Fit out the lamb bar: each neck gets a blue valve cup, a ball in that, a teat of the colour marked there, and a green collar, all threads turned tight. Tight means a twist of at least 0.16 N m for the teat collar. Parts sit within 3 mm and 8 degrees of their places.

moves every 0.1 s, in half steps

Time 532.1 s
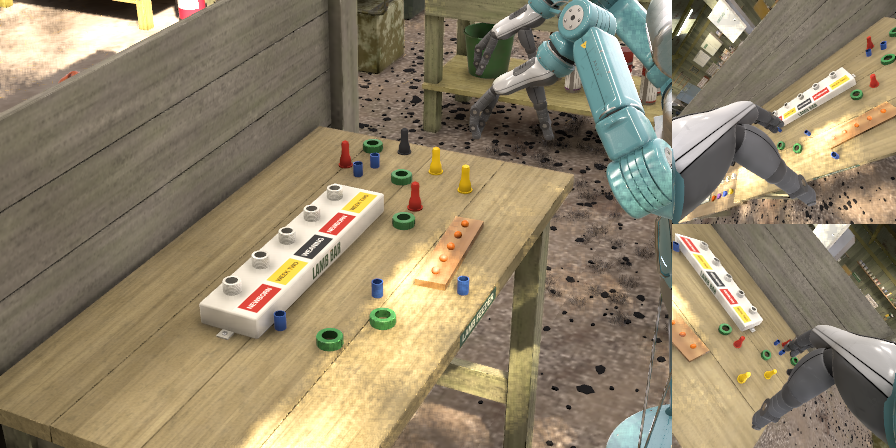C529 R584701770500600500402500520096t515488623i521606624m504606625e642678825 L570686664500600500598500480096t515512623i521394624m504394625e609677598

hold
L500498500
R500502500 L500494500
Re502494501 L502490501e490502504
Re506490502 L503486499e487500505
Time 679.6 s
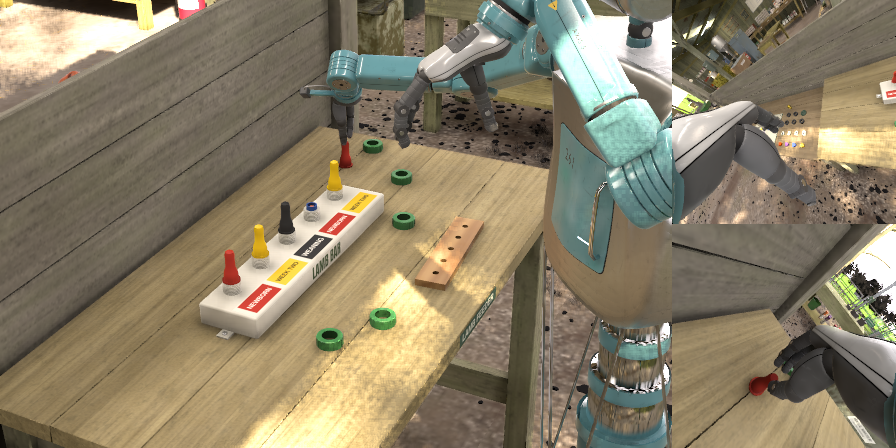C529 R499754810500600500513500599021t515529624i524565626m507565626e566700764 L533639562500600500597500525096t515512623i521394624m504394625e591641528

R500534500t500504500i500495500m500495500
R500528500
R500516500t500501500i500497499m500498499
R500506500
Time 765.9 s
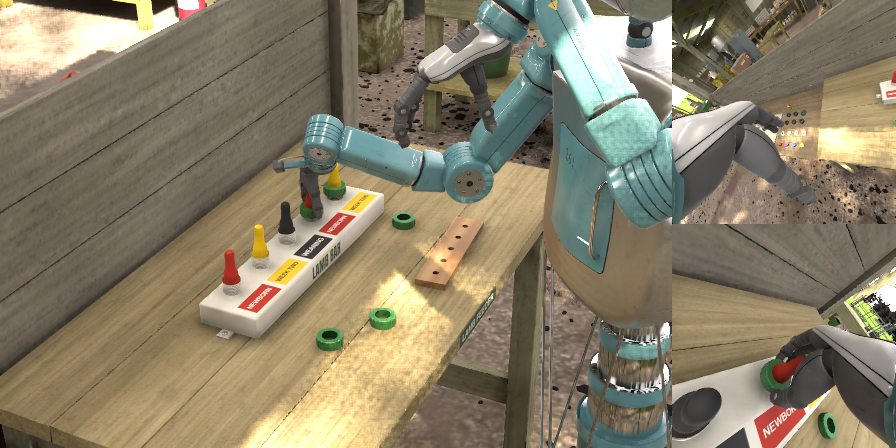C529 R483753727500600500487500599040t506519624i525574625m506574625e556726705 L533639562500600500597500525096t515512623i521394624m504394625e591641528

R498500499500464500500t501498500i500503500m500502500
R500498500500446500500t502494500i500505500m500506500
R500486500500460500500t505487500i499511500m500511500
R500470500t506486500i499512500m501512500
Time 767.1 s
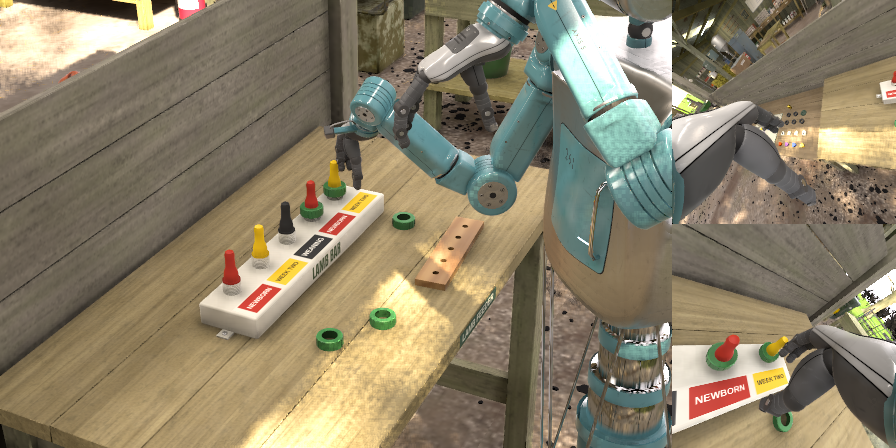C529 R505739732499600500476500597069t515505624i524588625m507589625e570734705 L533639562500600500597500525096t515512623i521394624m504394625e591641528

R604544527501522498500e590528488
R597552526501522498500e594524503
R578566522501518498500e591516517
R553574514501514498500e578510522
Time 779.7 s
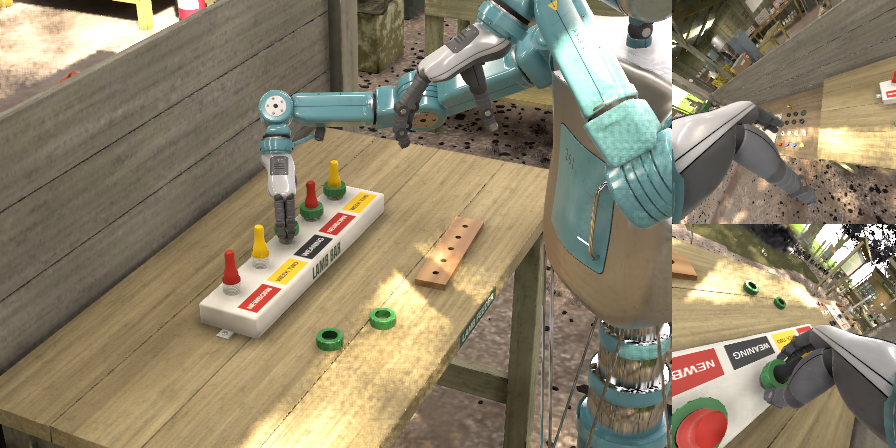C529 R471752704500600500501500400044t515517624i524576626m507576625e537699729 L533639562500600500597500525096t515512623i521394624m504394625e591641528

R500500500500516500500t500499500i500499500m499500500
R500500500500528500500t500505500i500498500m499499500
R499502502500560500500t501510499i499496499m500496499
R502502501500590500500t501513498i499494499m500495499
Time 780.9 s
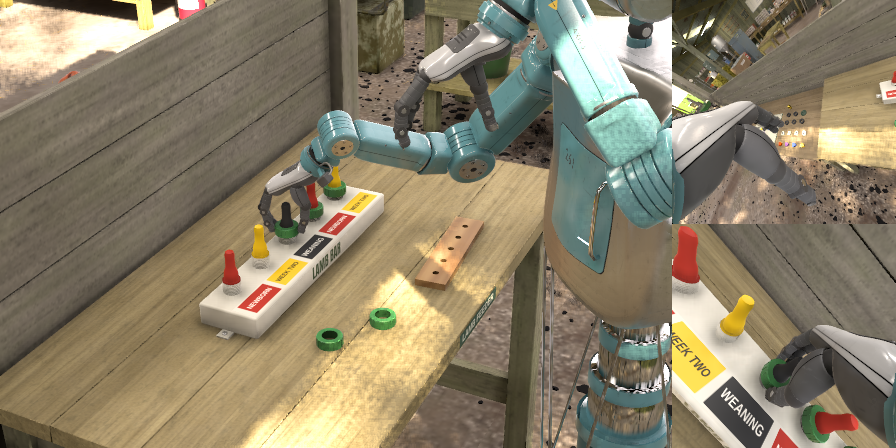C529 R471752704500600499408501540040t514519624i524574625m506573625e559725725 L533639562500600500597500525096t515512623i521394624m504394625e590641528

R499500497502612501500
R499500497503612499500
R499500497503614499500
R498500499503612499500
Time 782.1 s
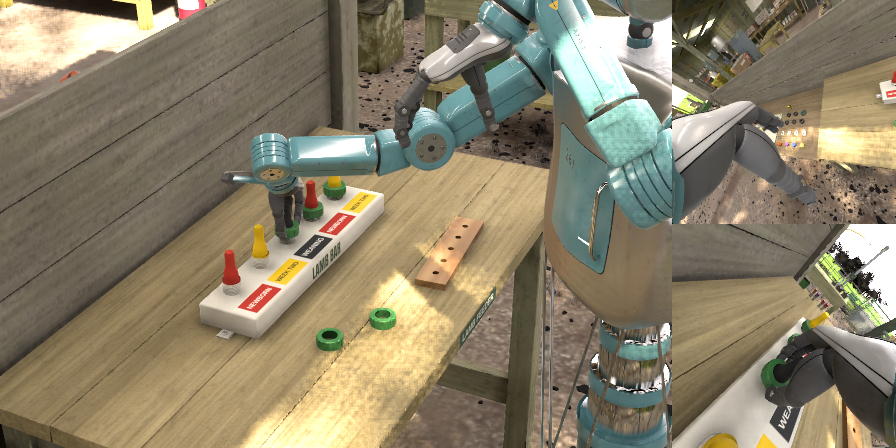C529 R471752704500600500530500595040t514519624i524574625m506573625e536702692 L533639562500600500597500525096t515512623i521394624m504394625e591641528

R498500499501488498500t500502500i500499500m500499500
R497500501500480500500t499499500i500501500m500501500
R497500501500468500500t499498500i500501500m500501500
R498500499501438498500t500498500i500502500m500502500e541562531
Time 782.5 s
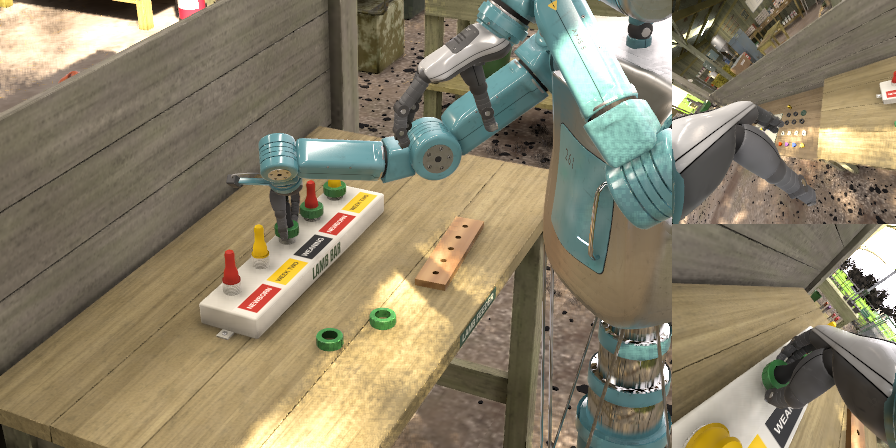C529 R471752704499600500516500599043t513517625i524575625m506575625e539707693 L533639562500600500597500525096t515512623i521394624m504394625e591641528

R500500500501408498500t500498500i500503500m500503500
R503500499500394500500t501496500i500505500m500505500
R501500498500390500500t501497500
R498500499500388500500e554538593
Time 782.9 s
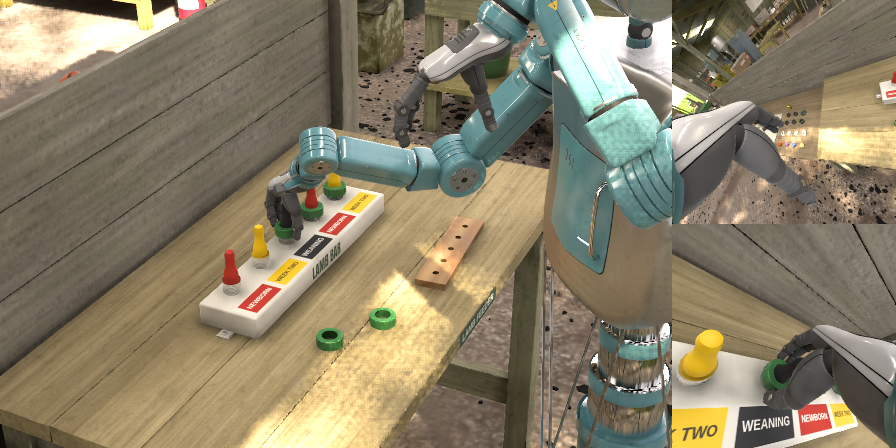C529 R471752704500600500445500584051t514513624i524580625m506579625e552723706 L533639562500600500597500525096t515512623i521394624m504394625e590641528

R500498500500388500500t501500500
R500498500498388499500
R500498500498388499500
R497498501498388499500
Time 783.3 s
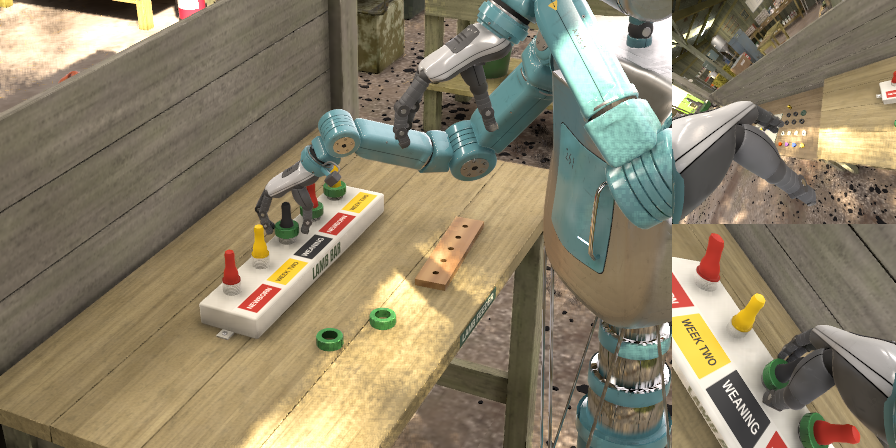C529 R471752704501600501400501505052t515513624i524580625m506580625e560725727 L533639562500600500597500525096t515512623i521394624m504394625e591641528

R497498501498388499500
R497498503497388501500
R497498503496388500500
R497498503496390498500
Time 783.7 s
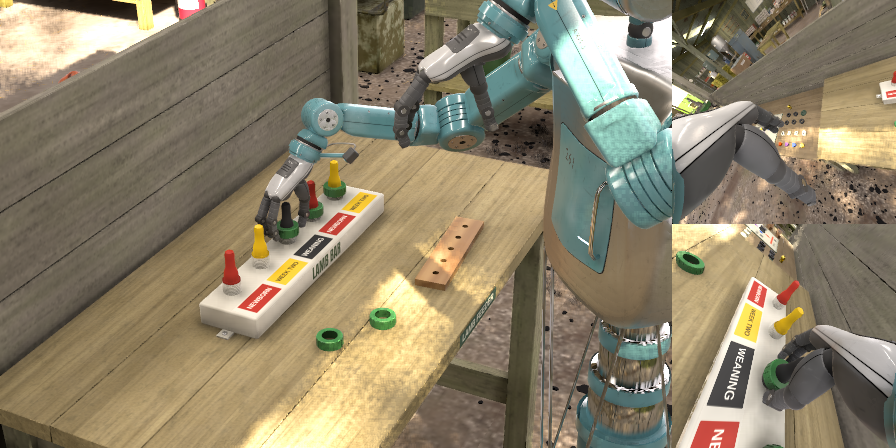C529 R471753704500600501429501429052t515513624i524580625m506580625e556715740 L533639562500600500597500525096t515512623i521394624m504394625e591641528

R497496503498390499500
R497496501498398499500
R498498499498410499500
R498498499500426500500
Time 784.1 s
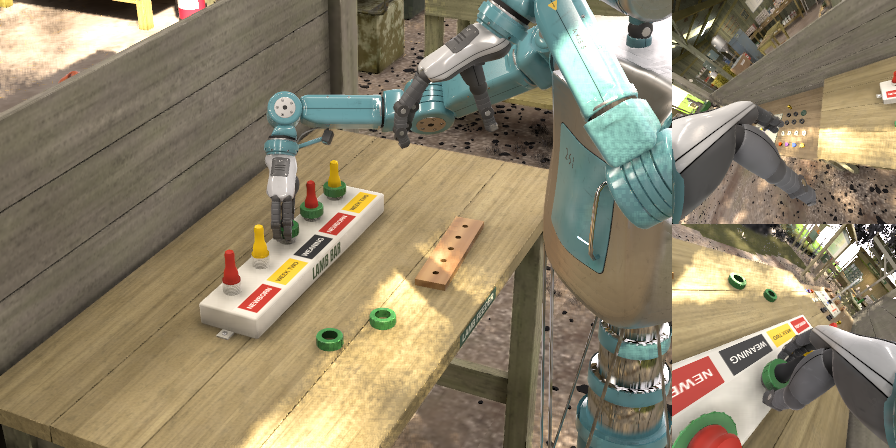C529 R471753704501600500486500401052t515513624i524580625m506580625e541703733 L533639562500600500597500525096t515512623i521394624m504394625e591641528

R500496500500458500500
R500498500500486500500
hold
hold
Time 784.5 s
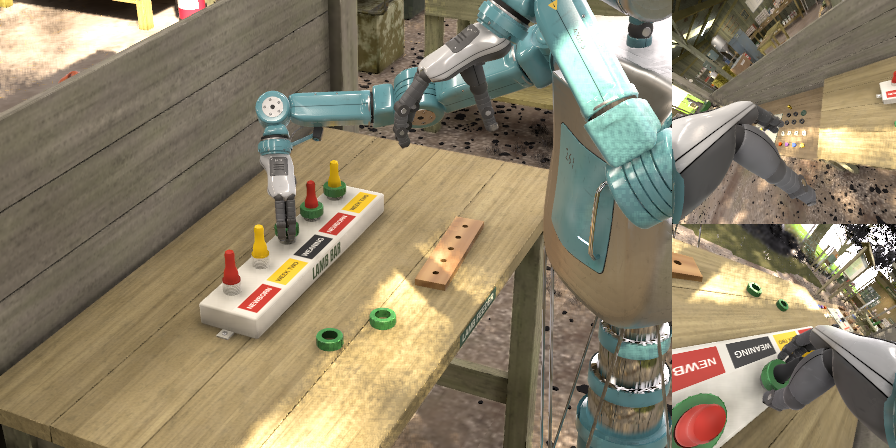C529 R471752704500600500505499400052t515513624i524580625m506580625e535697728 L533639562500600500597500525096t515512623i521394624m504394625e591641528

R500502500502504501500t500504500i500496500m500496500
R500500500502506501500t500505500i500495500m500495500
R501500503500508500500t500505500i500495500m500495500
R500500500500508500500t500505500i500495500m500495500
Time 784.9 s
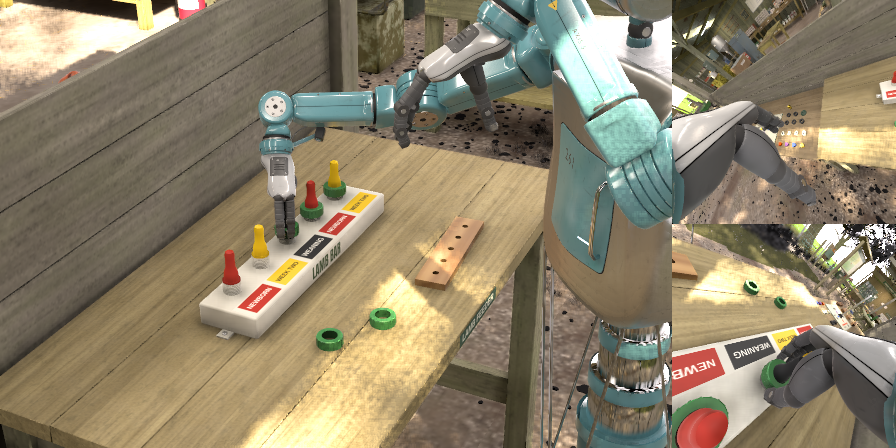C529 R471752704500600500501500400043t515517625i524576626m506576625e537699729 L533639562500600500597500525096t515512623i521394624m504394625e591641528

R500500500500516500500i500499500m500499500
R500500500500528500500t501502500i500499500
R499502502500560500500t502507499i499497499m500498499
R500502500500590500500t502512498i499494499m500495499
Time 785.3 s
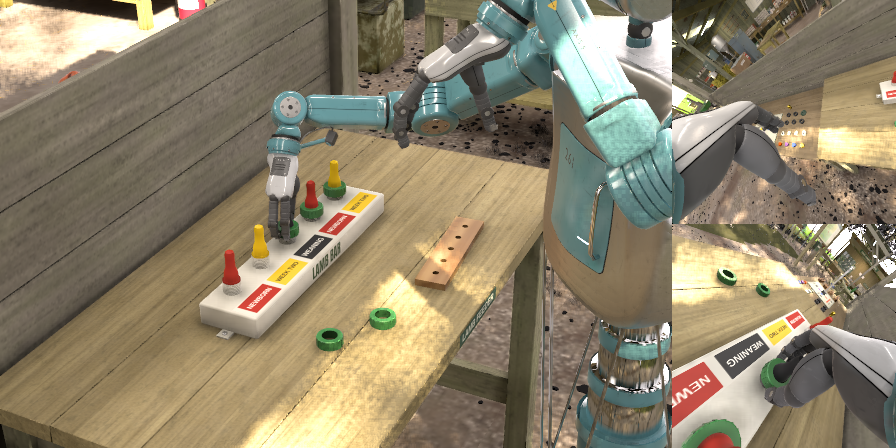C529 R471752704501600501468501405041t514519624i524575625m506575625e543705735 L533639562500600500597500525096t515512623i521394624m504394625e591641528

R502500501499606502500t502513498i499494499m500494499e580562543
R503500499499610502500t502513498i499492499m500493499
R501500498497612501500
R499500497497614501500
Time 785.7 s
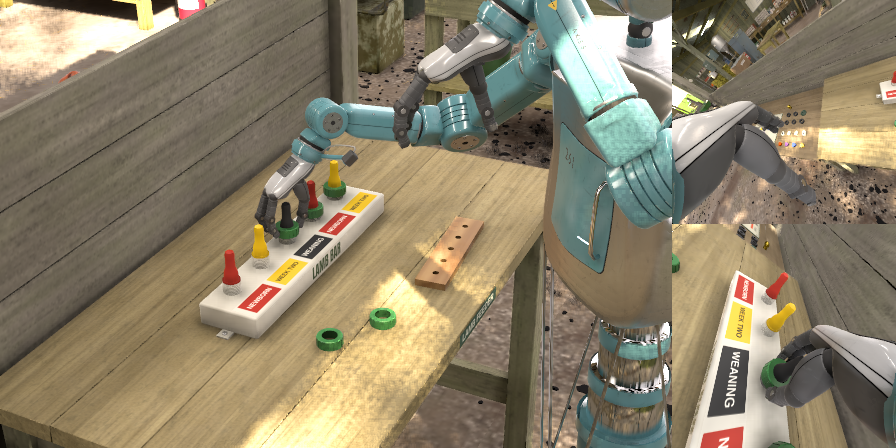C529 R471752704501600500409501458039t514520624i524574625m506574625e557716740 L533639562500600500597500525096t515512623i521394624m504394625e591641528

R499500497500614500500
R499500497500614500500
R499500497500614500500
R499500497502614501500
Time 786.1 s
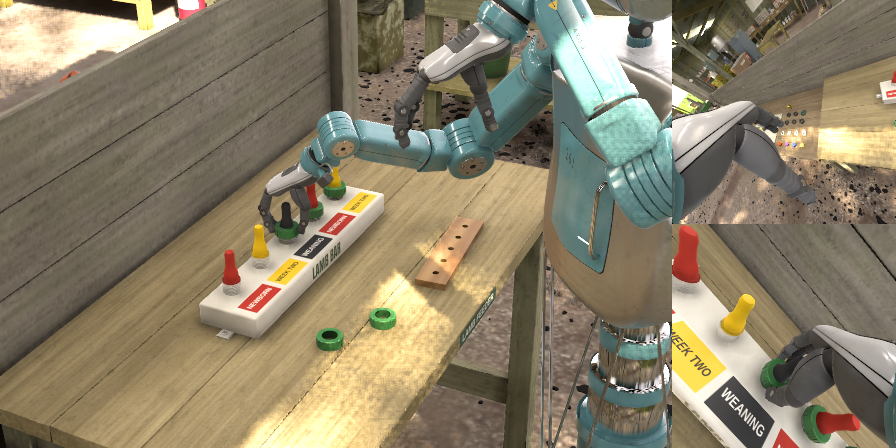C529 R471752704500600499408501539039t514519624i524574625m506573625e558724727 L533639562500600500597500525096t515512623i521394624m504394625e591641528

R499500497502614501500t503514497
R499500497502612501500
R498500499501612498500
R498500499501612498500
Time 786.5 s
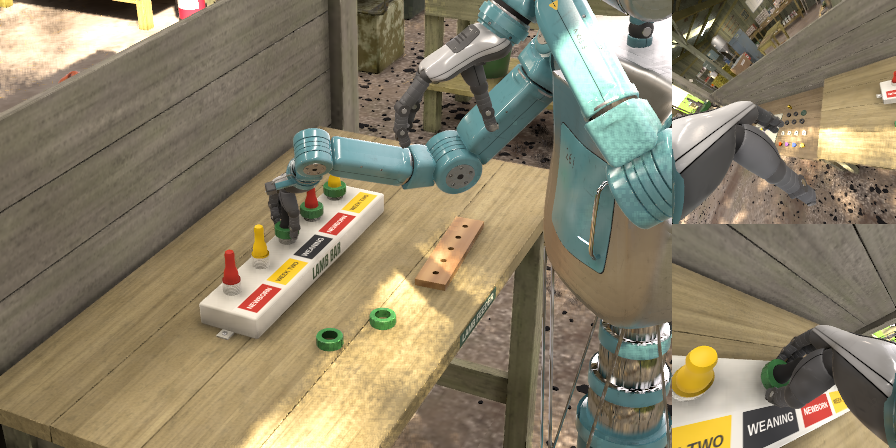C529 R471753704500600499467501594040t513518624i524573625m506572625e550720706 L533639562500600500597500525096t515512623i521394624m504394625e591641528

R499500497503604499500
R499500497503592499500
R499500497501574498500
R499500497501542498500t505515498
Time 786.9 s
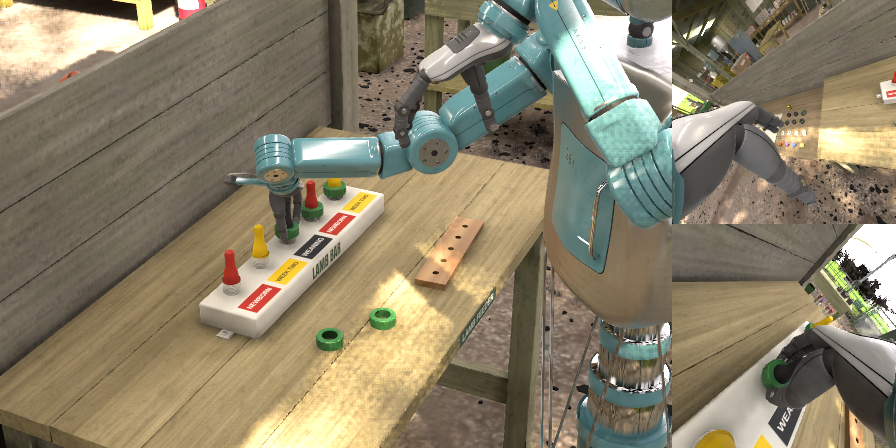C529 R471753704500600500524500597039t513518624i524573625m506573625e537704693 L533639562500600500597500525096t515512623i521394624m504394625e591641528

hold
hold
R498498499500494500500t504513498i500494499m500495498
R498498499500488500500t502506499i500497499m500498499
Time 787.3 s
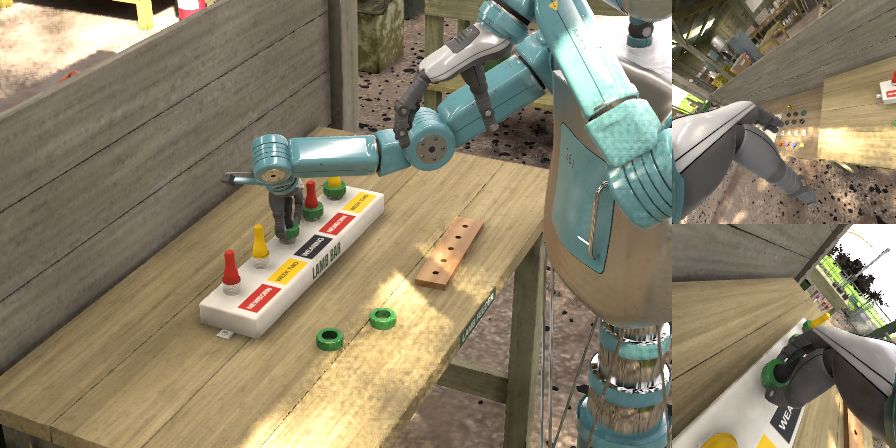C529 R471753704499600500528500596040t514519624i524574625m506573625e536702693 L533639562500600500597500525096t515512623i521394624m504394625e591641528

R498500499501480498500t499500500i500499500m501500500
R497500501501468498500t499499500i500501500m500501500
R497500501501438498500t500498500i500502500m500502500
R498500499501408498500t500498500i500502500m500502500e559580556
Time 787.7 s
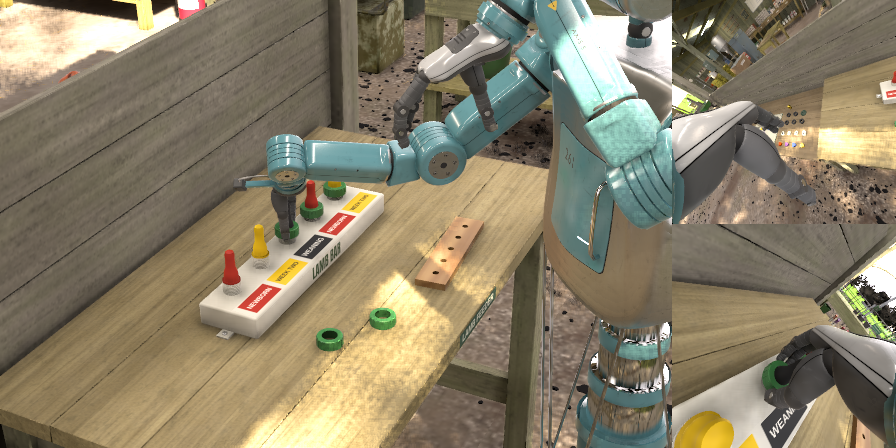C529 R471753704500600500503500600044t514516624i524575625m506575625e541711696 L533639562500600500597500525096t515512623i521394624m504394625e591641528

R501500498498392499500t500497500i500504500m500504500
R503500499498388499500t500496500i500504500m500505500
R501498498500388500500t501498500
R501498498500388500500i500502500e545520598
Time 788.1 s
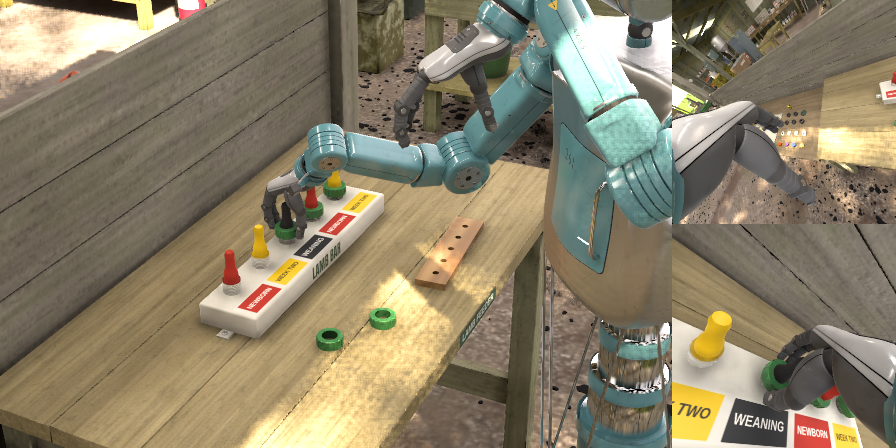C529 R471753704500600500429500571052t514513624i524579625m506580625e554724713 L533639562500600500597500525096t515512623i521394624m504394625e591641528

R500500500500388500500
R500500500498388499500
R498498499498388499500
R497498501498388499500
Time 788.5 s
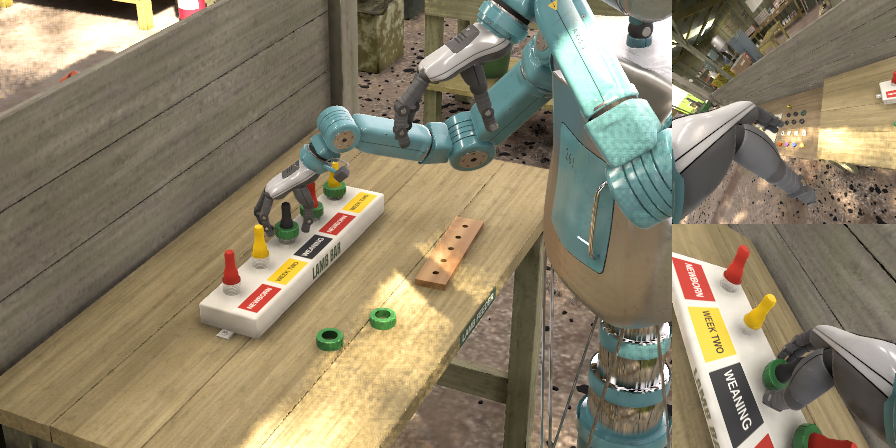C529 R471753704500600501400501495052t514513624i524580625m506580625e560722733 L533639562500600500597500525096t515512623i521394624m504394625e591641528

R497498501498388499500
R497498503496388498500
R497498503496388498500
R497498503498390499500
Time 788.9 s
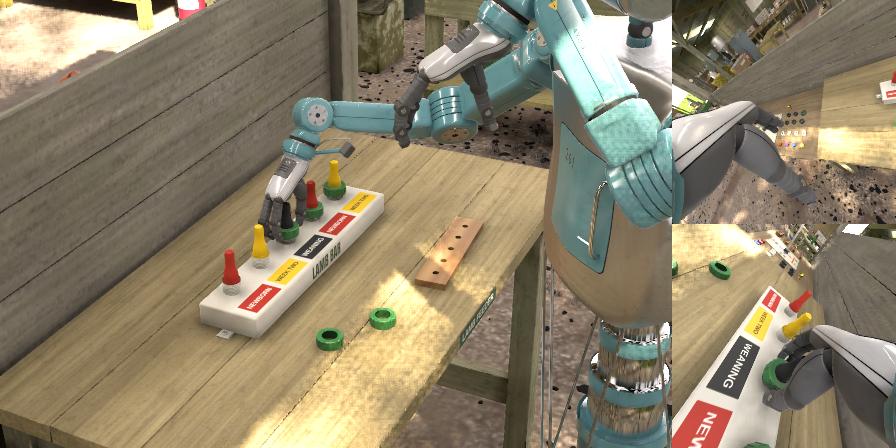C529 R471753704501600501437501423052t514513624i524580625m506580625e552712741 L533639562500600500597500525096t515512623i521394624m504394625e591641528

R497496501497398501500
R498498499498410499500
R499498497500426500500
R499496497500458500500
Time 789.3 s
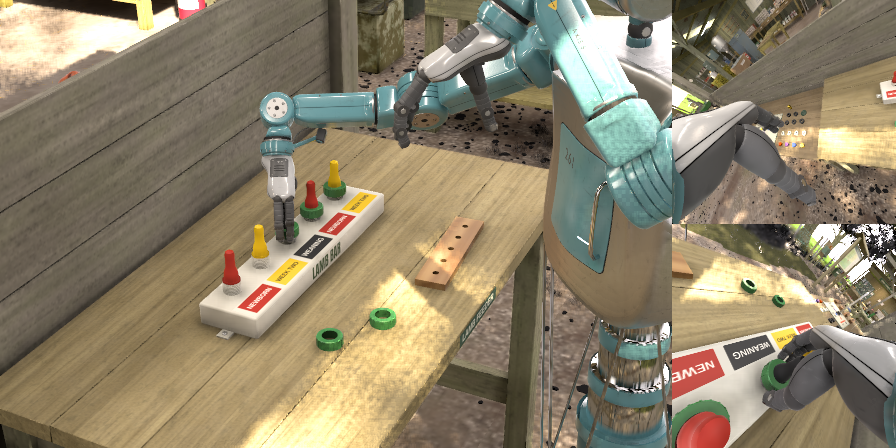C529 R471752704500600500502500400052t514513624i524580625m506580625e537699730 L533639562500600500597500525096t515512623i521394624m504394625e591641528

R500498500500486500500
R501502503
hold
Rt501505500i500496500m500496500
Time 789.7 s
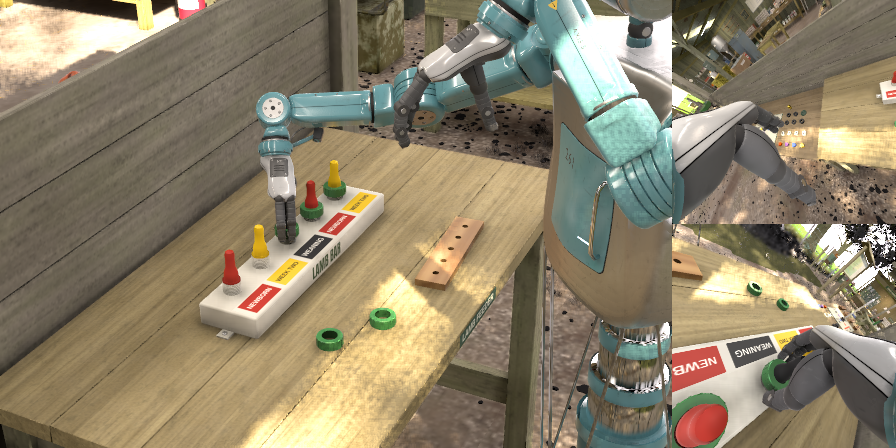C529 R471753704500600500505500400052t514513624i524580625m506580625e535697728 L533639562500600500597500525096t515512623i521394624m504394625e591641528

R500500500502504501500t501506500i500495500m500495500
R500500500500506500500i500495500m500495500
R500500500500506500500t500504500i500495500m500495500
R500498500500510500500t500501500i500499500m501500500
